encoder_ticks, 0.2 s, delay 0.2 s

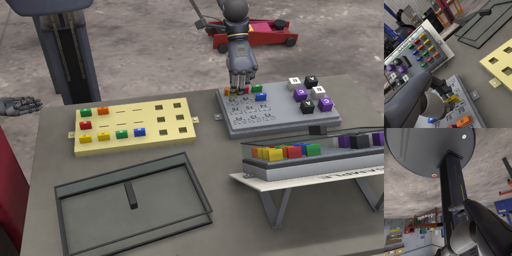R joints 1 53 -86 74 -27 53 -129, 60 -171 684, 5 98 20, -58 19 -80, 96, tips 15 -12 123, 21 106 124, 4 106 125, -13 107 122, -28 104 102. L joints -3 65 6 105 63 -59 5, 498 454 953, 4 -1 -100, -99 12 -4, 4, tips 15 -38 124, 24 -57 125, 5 -57 125, -10 -42 56, -22 -41 51. Torso joints 746. Base. Camera 1305 80 1666, -68 21 -70, 29 96 0
2055,2650,1071,2892,1739,2656,580,96,15,-12,123,21,106,124,4,106,125,-13,107,122,-28,104,102,2014,2784,2114,3240,2767,1376,2105,4,15,-38,124,24,-57,125,5,-57,125,-10,-42,56,-22,-41,51,746,0,0,2048

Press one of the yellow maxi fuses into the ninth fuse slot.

2056,2650,1071,2892,1739,2656,580,96,15,-12,123,21,106,124,4,106,125,-13,107,122,-28,104,102,2010,2771,2103,3227,2755,1393,2095,0,18,-61,114,22,-46,120,5,-45,119,-10,-42,56,-21,-41,51,746,0,0,2048
